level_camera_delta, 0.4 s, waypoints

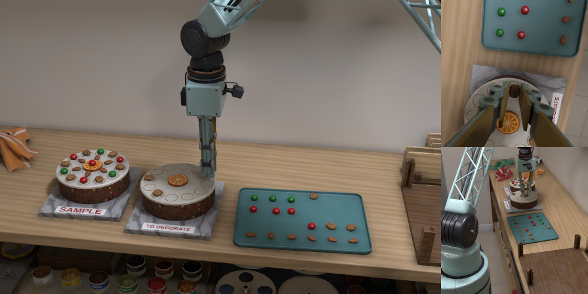R -31 753 1273, 1 100 -1, -13 -1 -99, 19. Camera 883, 0 48 88, 100 0 0

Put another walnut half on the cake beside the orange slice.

R495504503501501501497
